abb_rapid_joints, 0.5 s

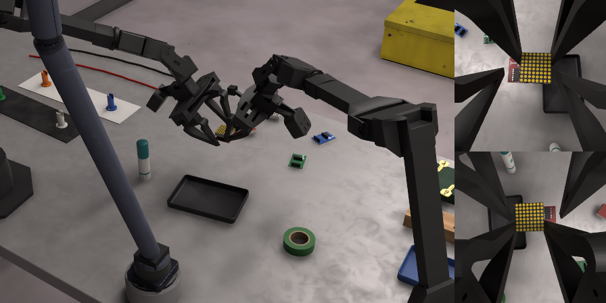R joints 54 26 76 22 59 131, 330 14 137, -5 48 -88, 100 9 -1, 31. L joints 51 12 100 26 38 127, 334 43 129, 11 -57 -81, -99 -7 -9, 66. Camera -643 -467 905, 71 36 -60, 46 -89 1
T_ROB_R: MoveAbsJ [54.1,25.5,75.5,22.2,58.6,130.9], vmax, fine, tool0;
T_ROB_R: g_MoveTo 30.9;
T_ROB_L: MoveAbsJ [51.1,12.2,99.9,25.7,38.5,127.2], vmax, fine, tool0;
T_ROB_L: g_MoveTo 66.0;

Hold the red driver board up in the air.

T_ROB_R: g_MoveTo 20.9;
T_ROB_L: MoveAbsJ [51.3,12.7,99.3,25.2,38.5,127.6], vmax, fine, tool0;
T_ROB_L: g_MoveTo 55.2;
